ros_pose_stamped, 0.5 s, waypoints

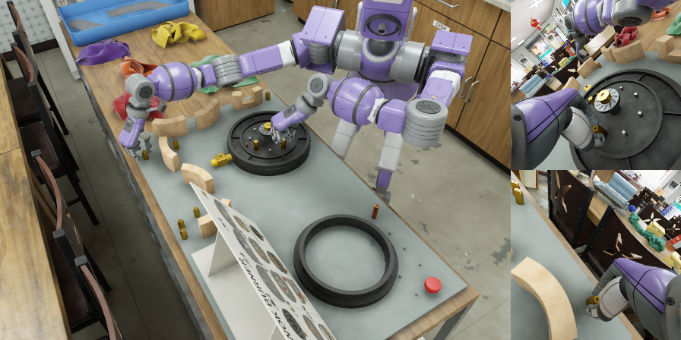R 578 -598 37, -20 5 -98, 95 -25 -21, 9, tips 15 29 125, 16 64 126, 7 43 74, -10 40 66. L 385 -199 73, 2 -2 -100, -57 82 -3, 9, tips 15 -31 124, 15 -65 125, 6 -45 63, -10 -43 55. Base. Camera 1280 175 967, -61 -32 -73, -43 90 -4
right_pose: {position: {x: 0.5778, y: -0.5981, z: 0.0368}, orientation: {x: -0.789, y: -0.606, z: 0.063, w: 0.082}}
right_gripper: {position: 0.0095}
right_thumb: {thumb_x: 0.0155, thumb_y: 0.0291, thumb_z: 0.1247}
right_index: {index_x: 0.0156, index_y: 0.0638, index_z: 0.1258}
right_middle: {middle_x: 0.0067, middle_y: 0.0434, middle_z: 0.0735}
right_ring: {ring_x: -0.0101, ring_y: 0.0405, ring_z: 0.0658}
left_pose: {position: {x: 0.3851, y: -0.1985, z: 0.0728}, orientation: {x: -0.299, y: 0.954, z: -0.011, w: 0.008}}
left_gripper: {position: 0.0087}
left_thumb: {thumb_x: 0.0151, thumb_y: -0.0311, thumb_z: 0.1236}
left_index: {index_x: 0.0155, index_y: -0.0647, index_z: 0.1250}
left_middle: {middle_x: 0.0065, middle_y: -0.0449, middle_z: 0.0630}
left_ring: {ring_x: -0.0100, ring_y: -0.0428, ring_z: 0.0555}
base: {forward: 0.0000, left: 0.0000, turn_left: 0.000}

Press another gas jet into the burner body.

right_pose: {position: {x: 0.5776, y: -0.5979, z: 0.0362}, orientation: {x: -0.789, y: -0.606, z: 0.063, w: 0.082}}
right_gripper: {position: 0.0000}
right_thumb: {thumb_x: 0.0175, thumb_y: 0.0523, thumb_z: 0.1167}
right_index: {index_x: 0.0193, index_y: 0.0405, index_z: 0.1174}
right_middle: {middle_x: 0.0067, middle_y: 0.0434, middle_z: 0.0711}
right_ring: {ring_x: -0.0101, ring_y: 0.0405, ring_z: 0.0632}
left_pose: {position: {x: 0.4020, y: -0.1380, z: 0.1246}, orientation: {x: -0.313, y: 0.950, z: -0.008, w: 0.008}}
left_gripper: {position: 0.0158}
left_thumb: {thumb_x: 0.0151, thumb_y: -0.0249, thumb_z: 0.1238}
left_index: {index_x: 0.0155, index_y: -0.0676, index_z: 0.1249}
left_middle: {middle_x: 0.0065, middle_y: -0.0437, middle_z: 0.0738}
left_ring: {ring_x: -0.0099, ring_y: -0.0408, ring_z: 0.0647}
base: {forward: 0.0000, left: 0.0001, turn_left: 0.000}
